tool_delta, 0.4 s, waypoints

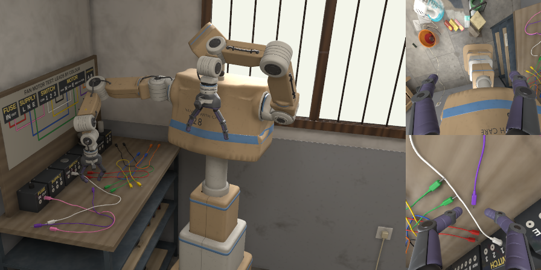R -486 916 1622, -6 98 17, -94 0 -34, 40, tips 0 -28 146, 0 28 146. L 31 529 1301, 0 100 0, -90 0 44, 126, tips 0 75 146, 0 -74 147. Base. Camera 981, 1 38 92, 100 -3 0

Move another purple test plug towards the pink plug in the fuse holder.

R504501534500500500488t500507500i500494500 L500500499500500500500 B500500500
